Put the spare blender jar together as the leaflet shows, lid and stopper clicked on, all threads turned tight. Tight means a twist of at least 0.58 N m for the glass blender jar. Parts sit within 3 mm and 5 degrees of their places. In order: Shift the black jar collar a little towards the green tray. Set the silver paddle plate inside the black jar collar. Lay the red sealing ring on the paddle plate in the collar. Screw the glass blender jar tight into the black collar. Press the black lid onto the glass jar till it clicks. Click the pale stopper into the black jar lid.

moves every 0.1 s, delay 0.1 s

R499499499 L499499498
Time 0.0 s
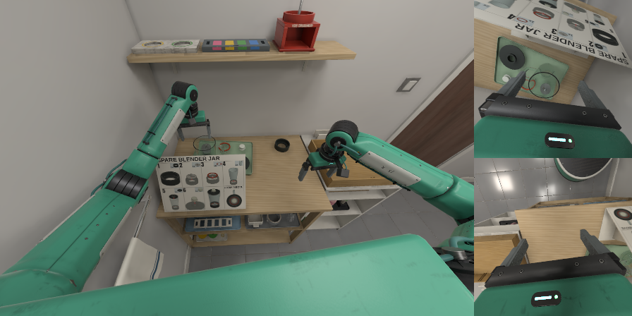C549 R580632338500600499401500484110e650590279 L456622387500600500401500485110e419604309 E491549

B501500497
B503499491
B506497482
B508495472
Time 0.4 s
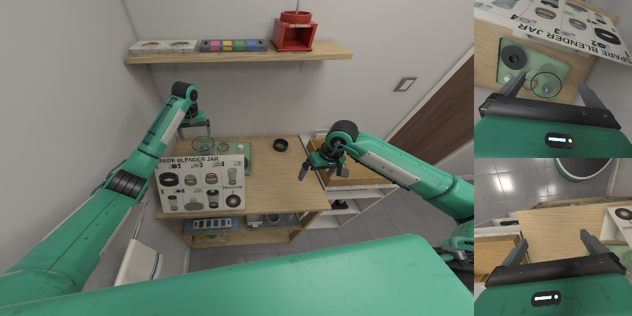C549 R580632339500600499401500484110e650590281 L456622387500600500401500485110e419604308 E491549

B511494462
B514492453
R500499498 B517491445
B518490438
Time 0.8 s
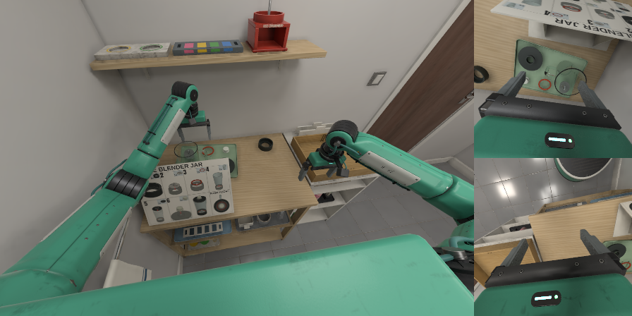C549 R580632339500600499401500484110e649590282 L456622387500600500401500485110e417604306 E491549

B520489432
B522487427
B523486422
B524486419
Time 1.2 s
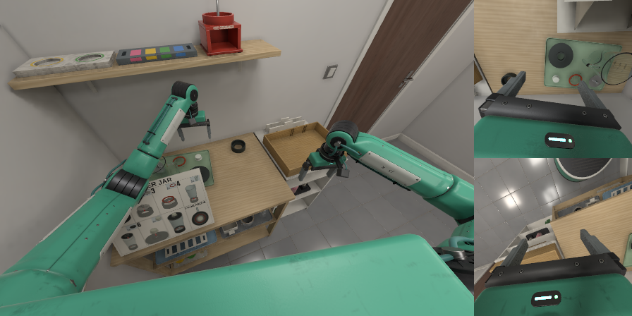C549 R580632338500600499401500484110e648590282 L456622387500600500401500485110e416604305 E491549

B524485417
B525485416
B524485416
B524486417
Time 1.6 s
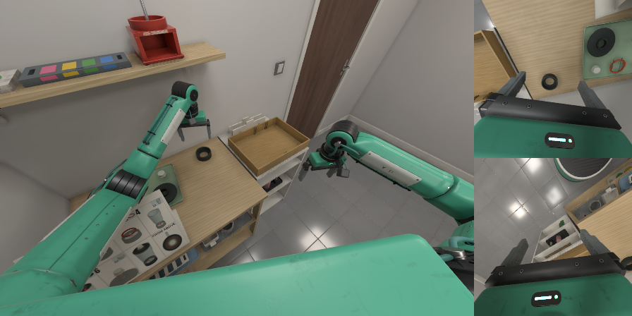C549 R580632338500600499401500484110e648590282 L456622387500600500401500485110e416604304 E491549

B523486419
B523487423
B521488429
B519489435
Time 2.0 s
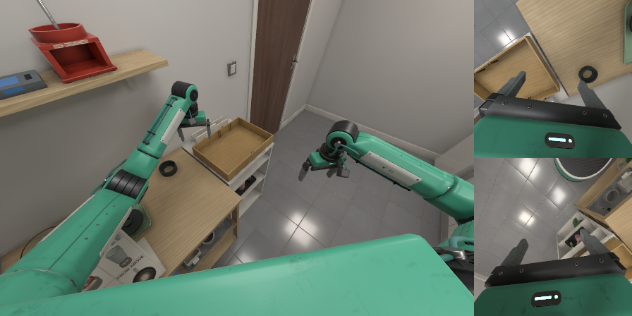C549 R580632338500600499401499484110e648590282 L456622387500600500401500485110e416604305 E491549

B517490441
B516491448
B513493456
B510495465
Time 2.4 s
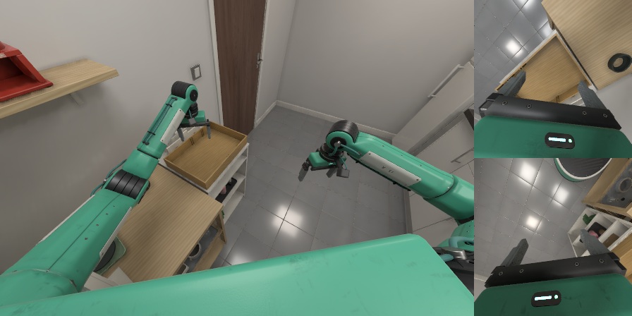C549 R579632338500600499401499484110e649590281 L455622387500600500401500485110e417604306 E491549

B507496475
B505497485
hold
hold
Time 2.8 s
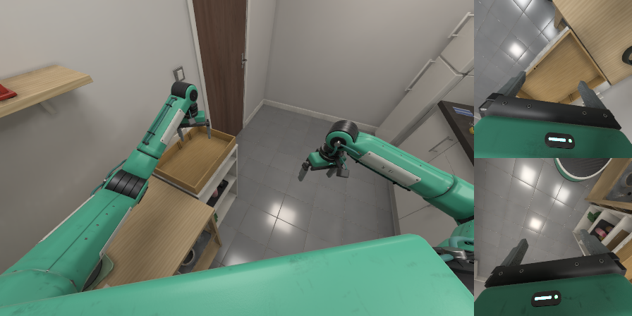C549 R579632338500600499401499484110e650590279 L455622387500600500401500485110e418604308 E491549

hold
L499499499
hold
hold
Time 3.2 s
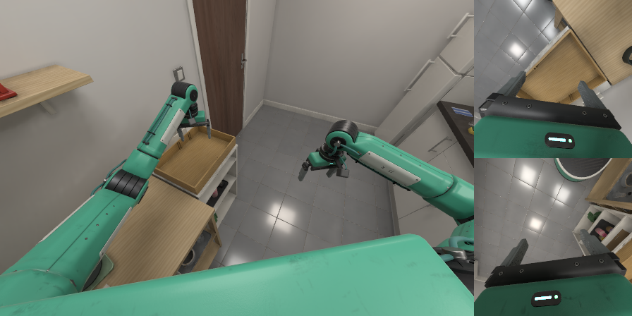C549 R580632338500600499401500484110e650590280 L456622387500600500401500485110e419604309 E491549

hold
hold
hold
R499501499 L499502498
R499508499e498511502 L499509499e502508501
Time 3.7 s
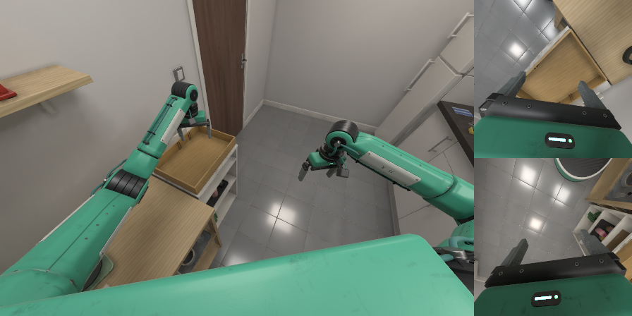C549 R580632338500600499401500484110e650590279 L456622387500600500401500485110e419604309 E491549

R499517498e499520502 L499517499e502516501
R499524498e499525501 L499524499e501522501
R500525499e499525501 L499524499e501522500
R499523499e498525501 L499523498e501522500
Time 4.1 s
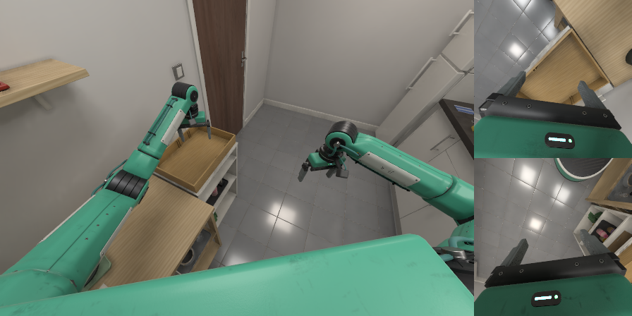C549 R579633338500600499401500484110e650590279 L456623387500600500401500485110e419604309 E491549

R499520499e498523502 L499520498e501520501
R499517499e499522502 L499517498e501518502
R499511498e499519503 L499512499e501514503
hold
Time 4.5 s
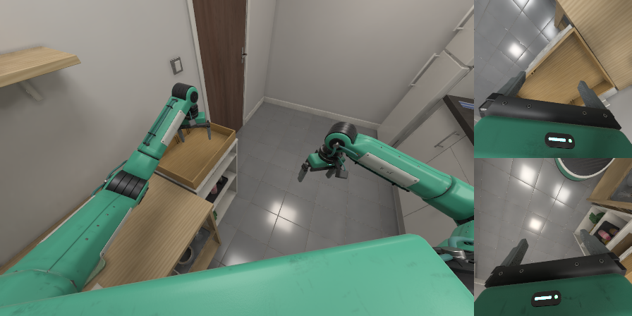C549 R580633338500600499401500484110e650590279 L456624387500600500401500485110e419604308 E491549

R500499499
R500499499
hold
hold
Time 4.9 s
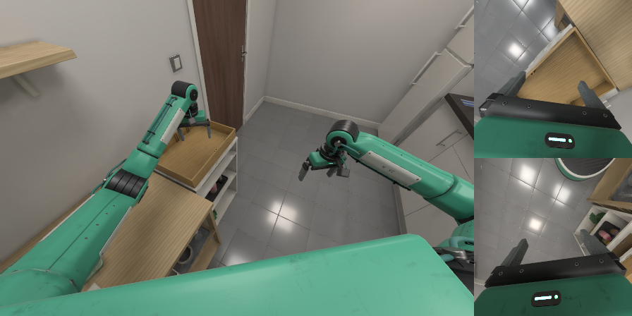C549 R580632338500600499401500484110e650590279 L456622387500600500401500485110e419604309 E491549

E505499
E523497
E552494
E585489
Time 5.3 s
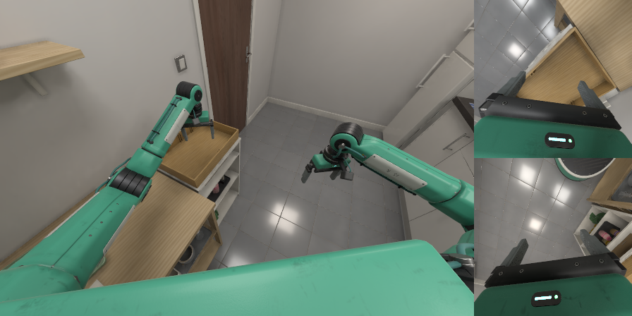C548 R585632335500600499401500489110e652590273 L463622389500600500401500489110e422604312 E494548

E615486
E639482
E653481
E657480
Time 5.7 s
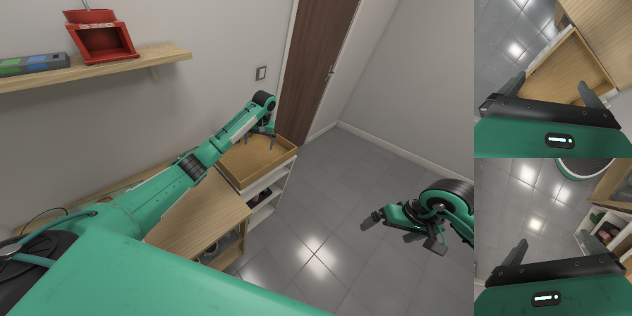C545 R624633284499600499407500536110e655591198 L541624389500600500407500536110e470605339 E522545

E650481
E633483
E607487
E574491
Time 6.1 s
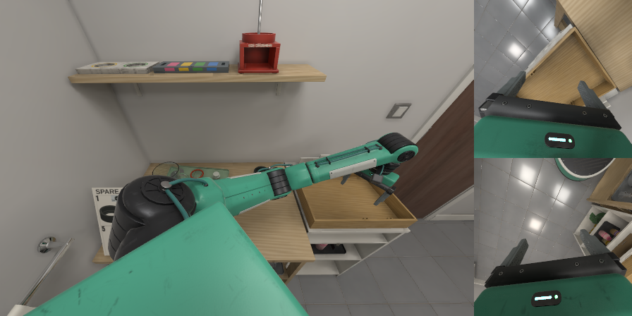C540 R634635203499600500445500584110e609593114 L627625336500600500445500584110e541607337 E557540

hold
hold
hold
hold
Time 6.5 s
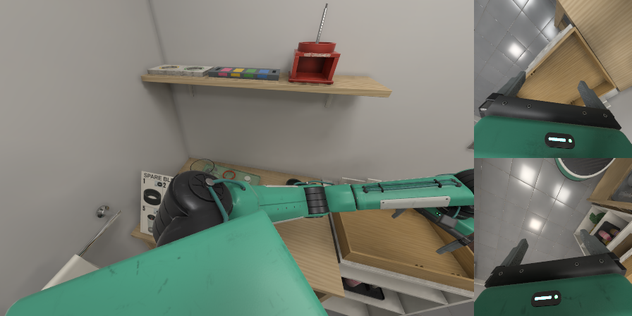C539 R627636178499600500462500593110e585594095 L646626310500600500462500593110e561607328 E568539

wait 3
L498499501
L498501504
L497505512500499500500e497498508
L495510521e493498516
L493515530501498499500e488498523
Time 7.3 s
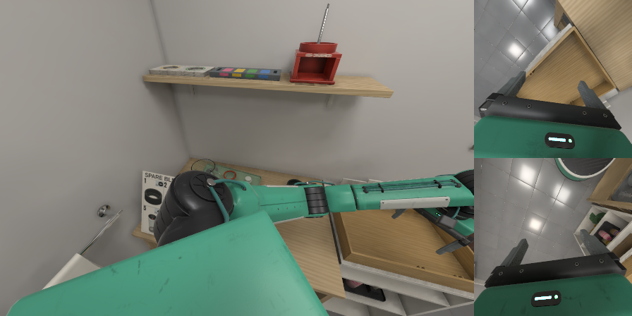C539 R626636177499600500463500593110e585594095 L646627311500600500462500593110e561607329 E568539

L491519538501497499500e484497528
L487523546501496500500e480495533
L483526553500495500500e475494537
L478528559500494500500e470493540
